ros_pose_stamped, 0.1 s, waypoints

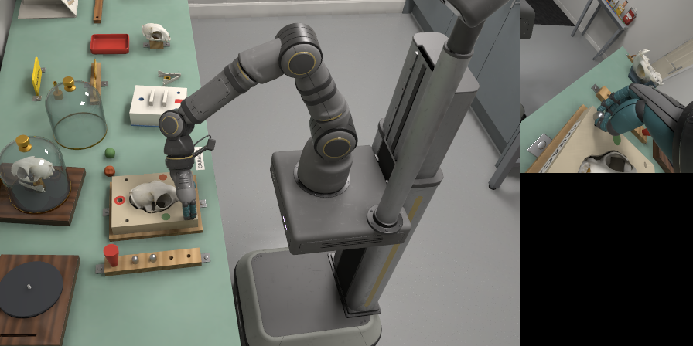R 414 94 59, 0 0 -100, 0 100 0, 6, tips 13 29 104, 20 51 106, 6 45 105. Base. Camera 455 855 1079, -17 -64 -75, -98 17 8
pose: {position: {x: 0.4144, y: 0.0937, z: 0.0591}, orientation: {x: 0.001, y: 1.000, z: 0.002, w: 0.001}}
gripper: {position: 0.0057}
thumb: {thumb_x: 0.0130, thumb_y: 0.0292, thumb_z: 0.1039}
index: {index_x: 0.0205, index_y: 0.0506, index_z: 0.1057}
middle: {middle_x: 0.0055, middle_y: 0.0446, middle_z: 0.1047}
base: {forward: 0.0000, left: 0.0000, turn_left: 0.000}

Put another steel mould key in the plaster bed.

pose: {position: {x: 0.4143, y: 0.0934, z: 0.0568}, orientation: {x: -0.001, y: 1.000, z: 0.002, w: 0.000}}
gripper: {position: 0.0000}
thumb: {thumb_x: 0.0148, thumb_y: 0.0438, thumb_z: 0.0988}
index: {index_x: 0.0181, index_y: 0.0387, index_z: 0.1015}
middle: {middle_x: 0.0051, middle_y: 0.0410, middle_z: 0.1022}
base: {forward: 0.0003, left: 0.0002, turn_left: 0.001}
